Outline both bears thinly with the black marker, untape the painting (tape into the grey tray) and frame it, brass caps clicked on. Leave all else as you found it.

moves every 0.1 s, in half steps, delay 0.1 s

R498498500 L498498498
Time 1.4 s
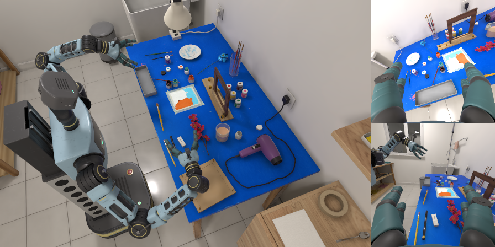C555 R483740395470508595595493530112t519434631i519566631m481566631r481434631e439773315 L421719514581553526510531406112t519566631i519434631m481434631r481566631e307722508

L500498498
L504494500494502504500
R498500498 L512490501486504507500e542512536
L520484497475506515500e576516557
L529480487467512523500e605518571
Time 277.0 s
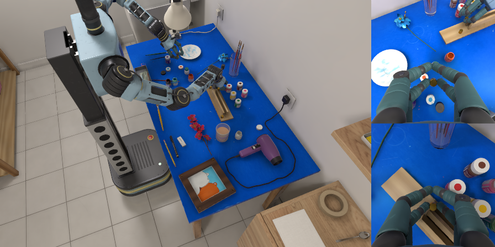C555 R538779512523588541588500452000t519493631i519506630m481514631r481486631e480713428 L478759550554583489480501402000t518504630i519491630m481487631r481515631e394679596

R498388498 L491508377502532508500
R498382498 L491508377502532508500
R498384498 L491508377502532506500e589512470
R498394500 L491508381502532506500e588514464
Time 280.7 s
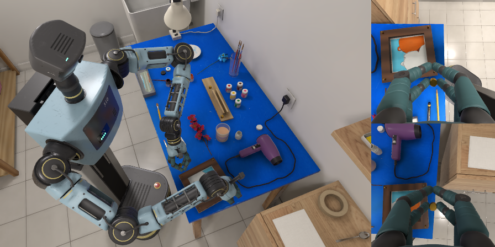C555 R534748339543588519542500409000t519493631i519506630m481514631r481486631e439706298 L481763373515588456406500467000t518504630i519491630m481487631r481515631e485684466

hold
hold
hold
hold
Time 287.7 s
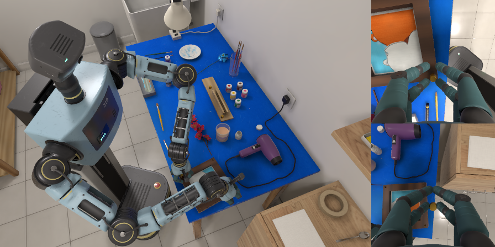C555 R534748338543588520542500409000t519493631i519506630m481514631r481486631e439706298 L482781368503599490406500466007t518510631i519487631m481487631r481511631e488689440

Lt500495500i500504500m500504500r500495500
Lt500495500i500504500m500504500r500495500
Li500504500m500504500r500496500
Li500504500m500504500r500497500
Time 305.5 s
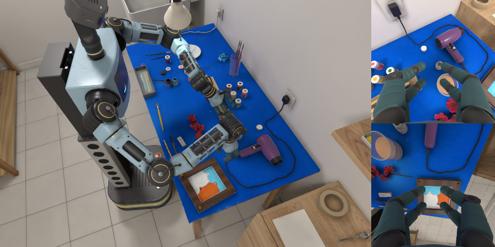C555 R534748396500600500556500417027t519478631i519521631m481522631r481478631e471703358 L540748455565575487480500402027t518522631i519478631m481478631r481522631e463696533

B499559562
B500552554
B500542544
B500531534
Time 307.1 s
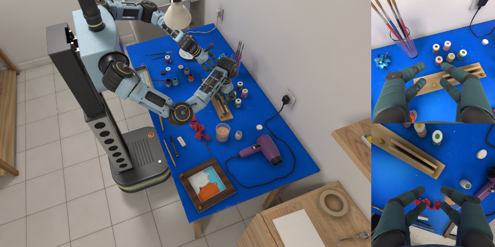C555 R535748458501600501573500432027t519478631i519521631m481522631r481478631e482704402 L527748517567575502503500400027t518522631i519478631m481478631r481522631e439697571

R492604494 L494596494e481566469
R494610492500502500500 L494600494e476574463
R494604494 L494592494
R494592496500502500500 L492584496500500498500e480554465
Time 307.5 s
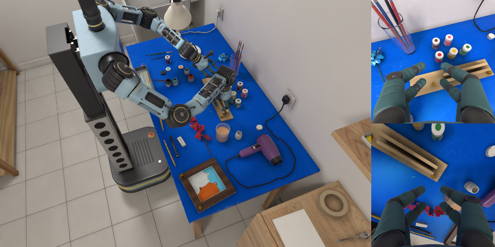C555 R534764457500600500573500432027t519478631i519521631m481522631r481478631e479709403 L527763516566575502503500400027t518522631i519478631m481478631r481522631e435708566

R494578498 L494570498e479546467
R496562498 L494558498e483536471
R496540500 L496538500e491522482
hold
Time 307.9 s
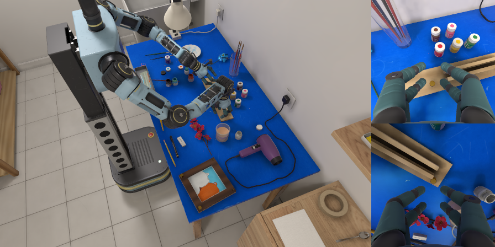C555 R534777457499600500573501431027t519478631i519521631m481522631r481478631e477712406 L527775515567574502503500400027t518522631i519478631m481478631r481522631e433714561

R498506500
hold
R498498500
hold
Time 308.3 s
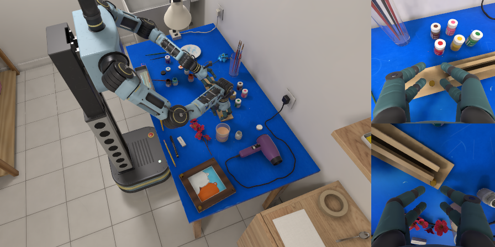C555 R534779456500600500573500431027t519478631i519521631m481522631r481478631e477712406 L527776515567574502503500400027t518522631i519478631m481478631r481522631e432714561

hold
hold
L498496502
hold
hold
L498498500
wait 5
L498514502
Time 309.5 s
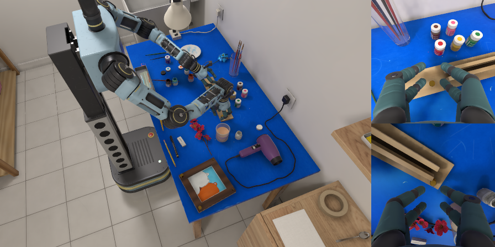C555 R534779456500600500573500431027t519478631i519521631m481522631r481478631e477712406 L527776515567574502503500400027t518522631i519478631m481478631r481522631e433714561

L498528504
L496542504
L496542502
L496538500
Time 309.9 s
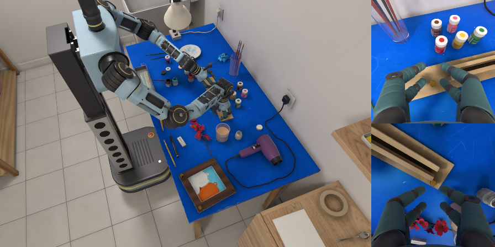C555 R534779456500600500573500431027t519478631i519521631m481522631r481478631e477712406 L527781516567574502503500400027t518522631i519478631m481478631r481522631e432716559

L498530500
L498518502
L498508500
hold
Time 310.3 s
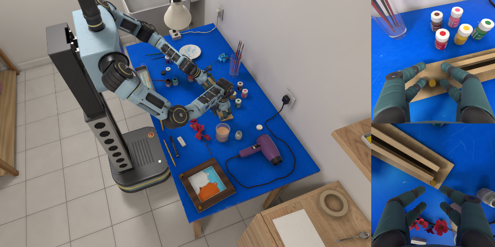C555 R534779456500600500573500431027t519478631i519521631m481522631r481478631e477712406 L527785516567574502503500400027t518522631i519478631m481478631r481522631e432717557

Lt500495500i500505500m500506500r500496500
hold
Lt500495500i500505500m500506500r500496500
Lt500495500i500505500m500506500r500496500
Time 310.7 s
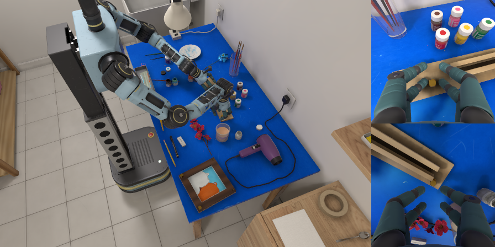C555 R534779456500600500573500431027t519478631i519521631m481522631r481478631e477712406 L527786516567574502503500400018t518517631i519483631m481483631r481518631e432717557

Lt500495500i500505500m500506500r500496500
Lt500495500i500505500m500506500r500496500
Lt500495500i500505500m500501500r500498500
Lt500495500i500505500r500501500
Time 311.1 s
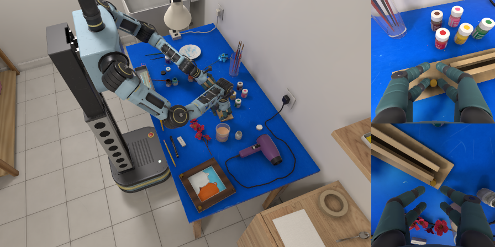C555 R534779456500600500573500431027t519478631i519521631m481522631r481478631e477712406 L527786516567574502503500400007t518511631i519488631m481487632r481516631e432717557

Lt500495500i500505500m500500499
Lt500495500i500505500
Lt500496500i500505500
Lt500498499i500504498m500507498r500494498
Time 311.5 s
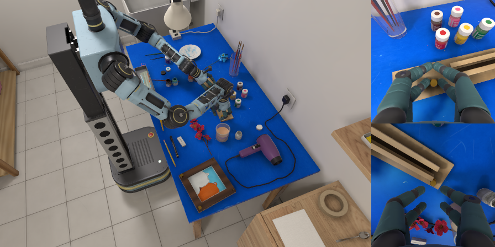C555 R534779456500600500573500431027t519478631i519521631m481522631r481478631e477712406 L527786516567574502503500400000t518506631i519492632m481486631r481517631e432717557

hold
hold
hold
hold
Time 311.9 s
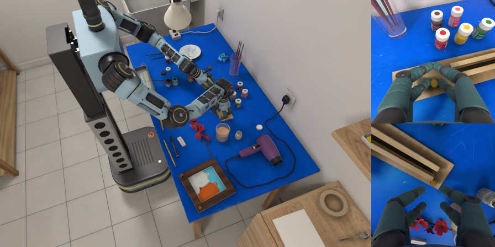C555 R534779456500600500573500431027t519478631i519521631m481522631r481478631e477712406 L527786516567574502503500400000t518506631i519493631m481488631r481516631e432717557

hold
R500512500
R500526502
R500538502
R500540502
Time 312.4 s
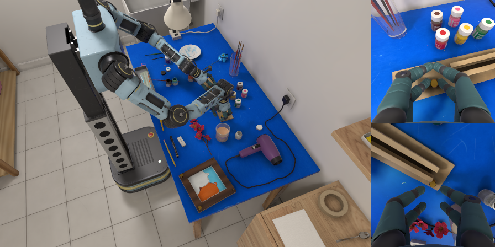C555 R534782457500600500573501431027t519478631i519521631m481522631r481478631e477713407 L527786516567574502503500400000t518506631i519493631m481488631r481516631e432717557

R500536500
R498528500
R498518500
hold
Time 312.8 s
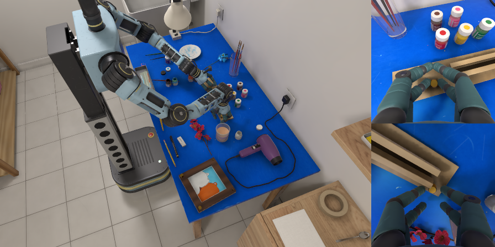C555 R535788457500600500573501431027t519478631i519521631m481522631r481478631e477714409 L527786516567574502503500400000t518506631i519493631m481488631r481516631e432717557

hold
Rt500504500i500495500m500495500r500505500
hold
Rt500504500i500495500m500495500r500505500
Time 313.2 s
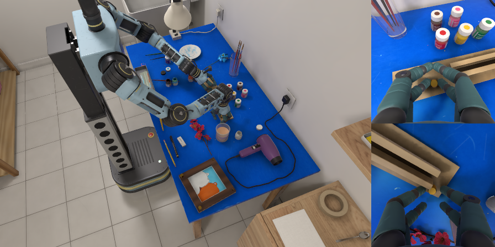C555 R535788456500600500573500431021t519481631i519518631m481519631r481481631e477714409 L527786516567574502503500400000t518506631i519493631m481488631r481516631e432717557

Rt500504500i500495500m500495500r500505500
Rt500504500i500495500m500495500r500505500
Rt500504500i500495500m500495500r500505500
Rt500505500i500495500m500495500r500505500
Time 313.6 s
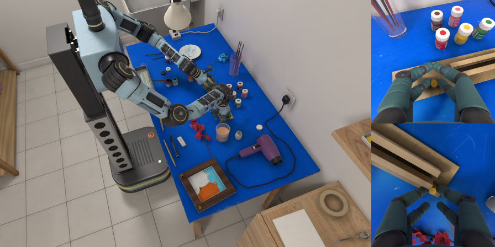C555 R535788456500600500573500431013t519485631i519514631m481513631r481487631e477714409 L527786516567574502503500400000t518506631i519493631m481488631r481516631e432717557

Rt500499500i500501500m500495500r500505500
Rt500499500i500501500m500495500r500505500
Rm500495500r500505500
Rm500495500r500505500
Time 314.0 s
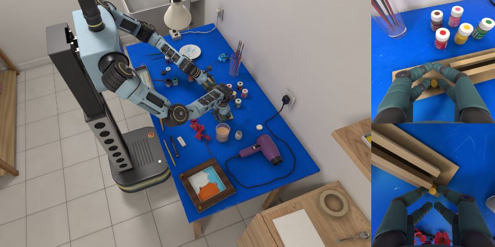C555 R535788456500600500573500431014t519484631i519514631m481508631r481492631e477714409 L527786516567574502503500400000t518506631i519493631m481488631r481516631e432717557

Rt500503499i500495499m500497499r500503499
Rt500507497i500490496m500493496r500507496
Rt500510496i500486494m500488493r500511493
Rm500489494r500511494
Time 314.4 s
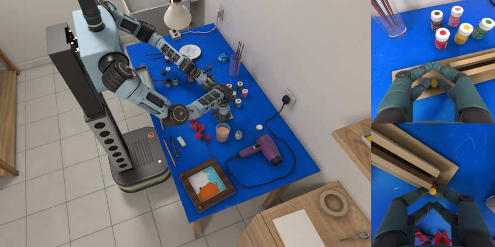C555 R535788456500600500573500431010t519486630i519512631m481506630r481494630e477714409 L527786516567574502503500400000t518506631i519493631m481488631r481516631e432717557

Ri500487495
hold
hold
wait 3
R498480502498502500500 L496480500500502500500
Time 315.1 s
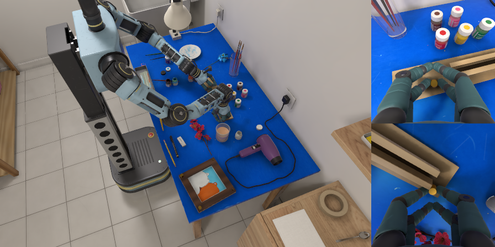C555 R535788456500600500573500431010t519486630i519512631m481506630r481494630e477714409 L527786516567574502503500400000t518506631i519493631m481488631r481516631e432717557

R498462500500504500500 L494462500500504500500
R498440500500506500500 L486440497500506500500
R496426502500508500500 L474428495500508500500
R493414514500512500500 L456418488500512500500
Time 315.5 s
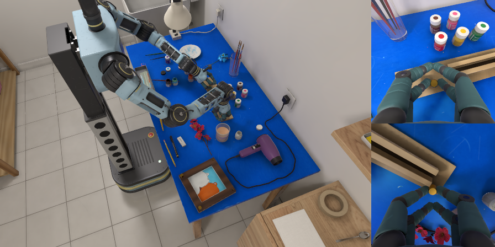C555 R535782456500600500571500430010t519486630i519512631m481506630r481494630e477713407 L525780515567574501501500400000t518506631i519493631m481488631r481516631e431716562

R491404528500516500500 L441414483500516500500
R486400543500522500500e520478511 L427410479500518500500e475478561
R482400555498526500500 L421410478500520500500e475474559
R479402561498528500500 L419412476500520500500e478474553
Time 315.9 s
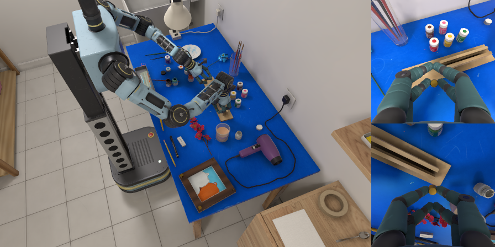C555 R533767461500600500564500423010t519486630i519512631m481506630r481494630e479710407 L516765512567574495492500400000t518506631i519493631m481488631r481516631e426713571

R479408561498528502500 L421416476500518502500e480476545
R481416557500526502500 L427422479500516502500e484478537
R484426549500522500500 L437432481500514502500e489480530
R488452534500516500500 L457454486500510500500e493486520
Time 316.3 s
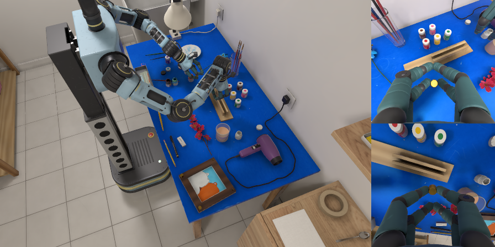C555 R530752471500600500551500414010t519486630i519512631m481506630r481494630e483707412 L504752509566574488482500402000t518506631i519493631m481488631r481516631e423709578

R491474518
hold
hold
hold
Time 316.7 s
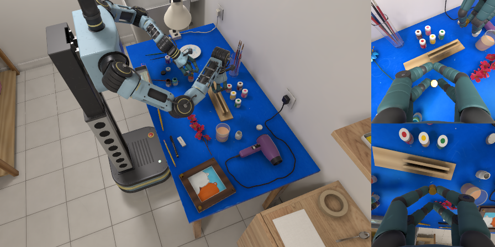C555 R529748474500600500546500411010t519486630i519512631m481506630r481494630e483707414 L500748507565574486479500402000t518506631i519493631m481488631r481516631e423708579

hold
B500498499
B500490494
B500479488
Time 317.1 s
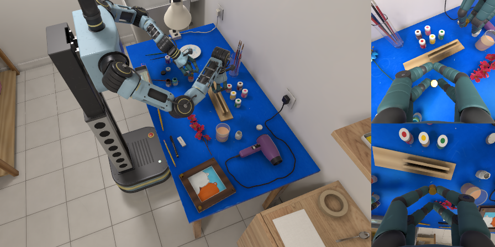C555 R529747473500600499546499411010t519486630i519512631m481506630r481494630e483707412 L500748506565574485478500402000t518506631i519493631m481488631r481516631e424708578

R500500492 B499468481
B499459475
B498450469
B498443465
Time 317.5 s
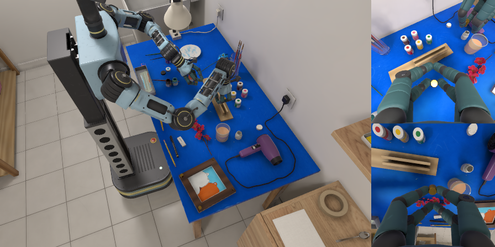C555 R534748447500600500540500408010t519486630i519512631m481506630r481494630e484707391 L507748482564574481472500404000t518506631i519493631m481488631r481516631e436708560

B497438463
B497435461
B497434460
B498435460
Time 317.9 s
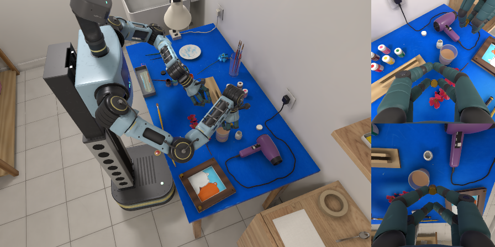C555 R538748405500600500529500404010t519486630i519512631m481506630r481494630e481707355 L515748444562574474461500408000t518506631i519493631m481488631r481516631e452708529

B498438462
B498443465
R498498504 B498450470
B498458475
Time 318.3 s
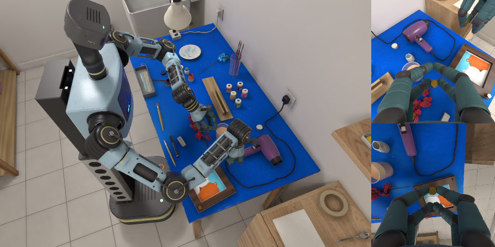C555 R537748367500600500519500402010t519486630i519512631m481506630r481494630e475707323 L518748407559575468452500412000t518506631i519493631m481488631r481516631e464708499

B499467480
B500478486
B500489493
hold
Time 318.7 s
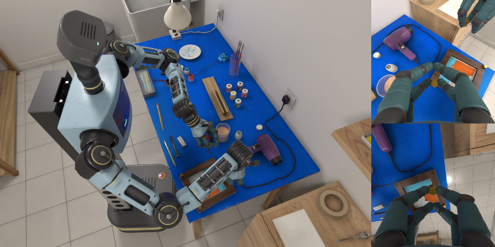C555 R535748351500600500515500401010t519486630i519512631m481506630r481494630e472707310 L518748392557575466448500414000t518506631i519493631m481488631r481516631e469708486

Rt500507498i500487494
hold
hold
hold
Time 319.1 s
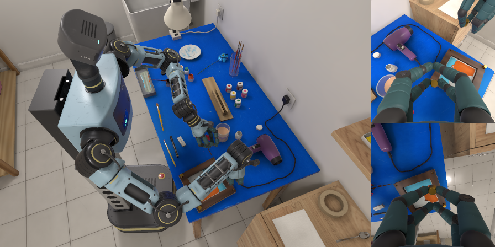C555 R535748352500600500515500401010t519486631i519512630m481506630r481494630e472707310 L518748393557574465448500414000t518506631i519493631m481488631r481516631e469708486

hold
hold
hold
R500534504
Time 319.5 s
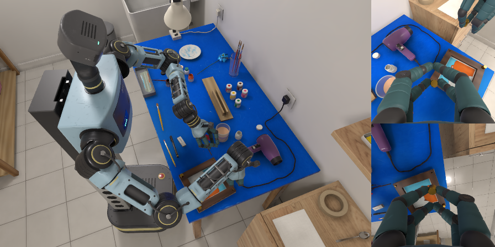C555 R535748352500600500515500401010t519486631i519512630m481506630r481494630e472707310 L518748393557574466448500414000t518506631i519493631m481488631r481516631e469708486

R500570504
R502600506500498500500
R502606506
R502598506
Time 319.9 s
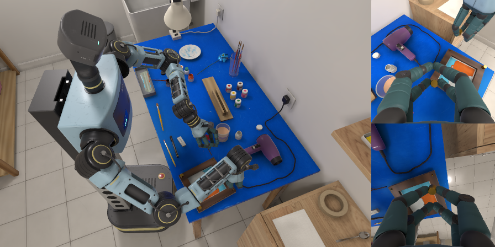C555 R536761352499600500516500401010t519486631i519512630m481506630r481494630e471711313 L518748393557574466448500414000t518506631i519493631m481488631r481516631e469708486

R500588504500498498500
R500574502
R498560502
R498538502
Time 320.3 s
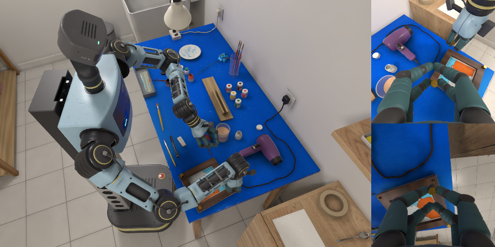C555 R536774353500600500516500401010t519486631i519512630m481506630r481494630e469714316 L518748393557574466448500414000t518506631i519493631m481488631r481516631e469708486

hold
hold
R498500500
hold
hold
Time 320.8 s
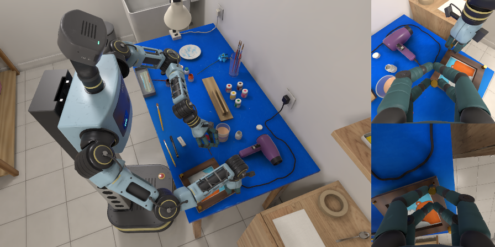C555 R536777353500600500517500401010t519486631i519512630m481506630r481494630e469715317 L518748393557574466448500414000t518506631i519493631m481488631r481516631e469708486

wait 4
R496512498502500502500
R496524498504500504500
R496530498
R496528498
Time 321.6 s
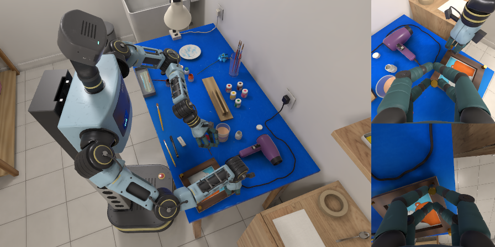C555 R536780353498600501517502401010t519486631i519512630m481506630r481494630e469715318 L518748393557574466448500414000t518506631i519493631m481488631r481516631e469708486

R496518498502500500500
hold
hold
hold
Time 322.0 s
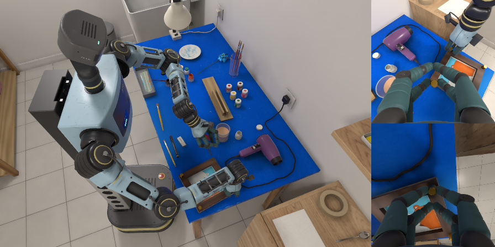C555 R536783353498600502517503401010t519486631i519512630m481506630r481494630e469716318 L518748393557574466448500414000t518506631i519493631m481488631r481516631e469708486

hold
R498500502
R498504502
R498508502
R498510500
R498508500
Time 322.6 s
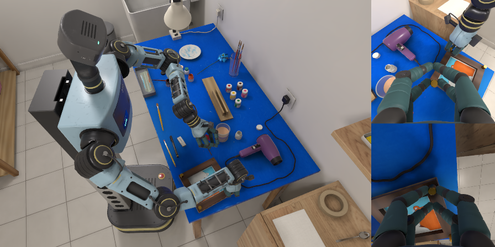C555 R536784353498600502517503401010t519486631i519512630m481506630r481494630e469716318 L518748393557574466448500414000t518506631i519493631m481488631r481516631e469708486

R498506500
hold
hold
R498500502t500509497i500489496
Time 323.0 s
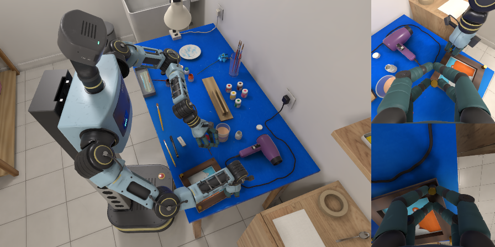C555 R536785353498600502517503401010t519486631i519512630m481506630r481494630e469716319 L518748393557574466448500414000t518506631i519493631m481488631r481516631e469708486

hold
R498502500
R498500500t500508497i500487495
hold
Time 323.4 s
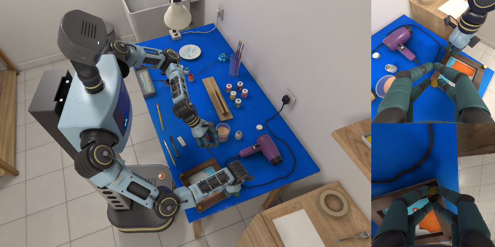C555 R536785353498600502517503401010t519486631i519512631m481506630r481494630e469716319 L518748393557574466448500414000t518506631i519493631m481488631r481516631e469708486

hold
Rt500504499i500493498m500495498r500505498
R498498502t500501500i500501500m500499500r500499500
Rt500498500i500502500m500502500r500498500
R498496502t500496500i500504500m500504500r500496500
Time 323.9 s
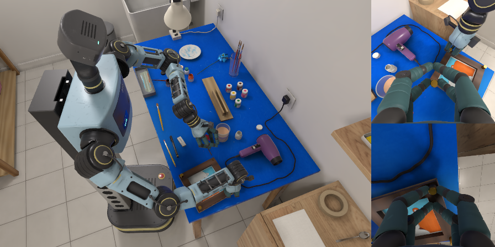C555 R536785353498600502517503401012t519486631i519514631m481506631r481493630e469716319 L518748393557574466448500414000t518506631i519493631m481488631r481516631e469708486

R498490500500500494500t500493500i500506500m500511500r500490500
R498482500499500486500i500506499m500511500r500490500
R496478500499500480500t500498500i500503500r500491501
R494478502499500480500m500505500
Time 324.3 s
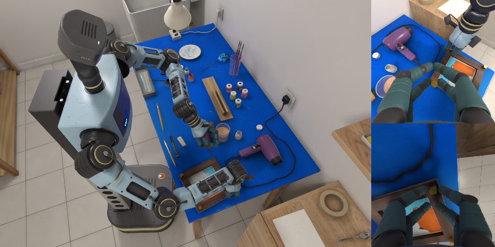C555 R536783353502600502517501401024t519479631i519519631m481516631r481484631e467717316 L518748393557574465448500414000t518506631i519493631m481488631r481516631e469708486

R496482502501500486500
hold
hold
hold
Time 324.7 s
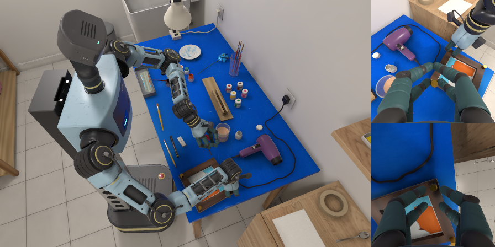C555 R536781353510599502517500401023t519480631i519520631m481519631r481481631e464717313 L518748393557574466448500414000t518506631i519493631m481488631r481516631e469708486

hold
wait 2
R498500500
R498502500t500505500i500495500m500496500r500506500
hold
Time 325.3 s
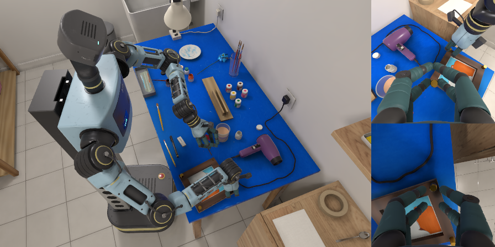C555 R536781353510599502517500401022t519481631i519519631m481519631r481482631e465717313 L518748393557574466448500414000t518506631i519493631m481488631r481516631e469708486

Rt500505500i500495500
Rt500505500i500495500m500496501r500506500
Rt500505500i500495500m500496500r500506500
Rt500505500i500495500m500496500r500506500
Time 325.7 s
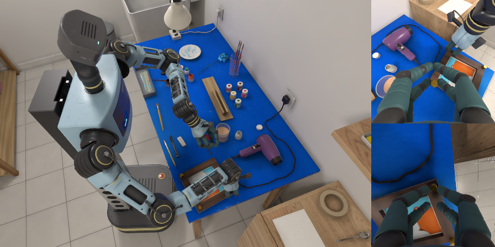C555 R536781353510599502517500401009t519488631i519513631m481514631r481489631e464717313 L518748393557574466448500414000t518506631i519493631m481488631r481516631e469708486

Rt500505500i500495500m500495500r500506500
Rt500505500i500495500m500495500r500505500
Rt500505500i500495500m500495500
Ri500495500m500495500
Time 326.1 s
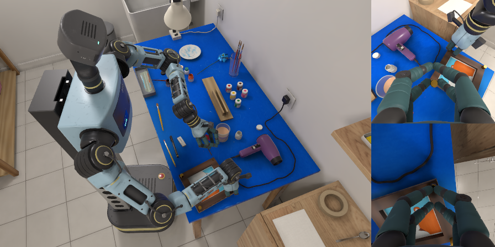C555 R536781353510599502517500401000t519493631i519508631m481509631r481494632e464717313 L518748393557574466448500414000t518506631i519493631m481488631r481516631e469708486

Rt500501499i500498499m500499499r500502499
R498502500t500504498i500493497m500494498r500507497
R498504500
Rm500494498r500507498
Rr500507498
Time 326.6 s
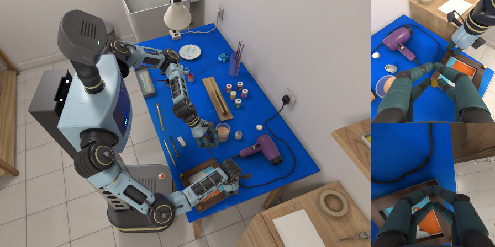C555 R536782353510599502517500401000t519494631i519507631m481508631r481495631e464718314 L518748393557574466448500414000t518506631i519493631m481488631r481516631e469708486

Rt500507497i500489495m500490495r500511495
Rt500508497i500488495m500489495r500512494
Ri500486494m500487494r500513493
Rt500509496i500485493m500486493r500514492
